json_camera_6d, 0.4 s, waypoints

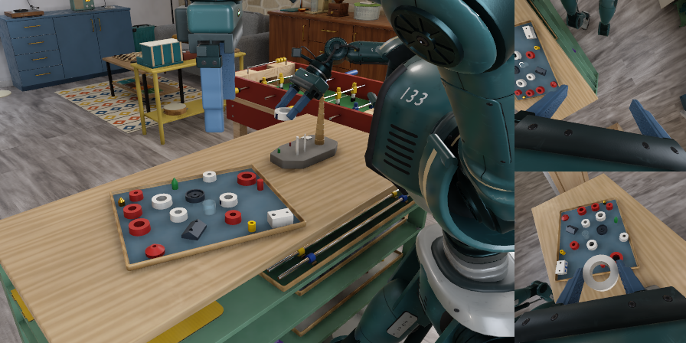R 78 -166 1200, -64 76 7, -41 -42 81, 57. L -44 -83 540, 1 89 45, -6 45 -89, 110. Base. Camera 622, -1 -89 -45
{"right": {"position": [0.078, -0.166, 1.200], "rotation": [-0.649, -0.494, -0.578, -0.406, -0.418, 0.813], "gripper": 0.057}, "left": {"position": [-0.044, -0.083, 0.540], "rotation": [0.998, 0.018, -0.055, -0.058, 0.452, -0.890], "gripper": 0.110}, "base": [0.000, 0.000, 0.000]}

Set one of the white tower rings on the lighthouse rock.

{"right": {"position": [0.122, -0.246, 1.248], "rotation": [-0.709, -0.657, -0.254, 0.110, -0.459, 0.882], "gripper": 0.047}, "left": {"position": [-0.044, -0.083, 0.541], "rotation": [0.998, 0.018, -0.055, -0.057, 0.452, -0.890], "gripper": 0.110}, "base": [0.000, 0.000, 0.000]}
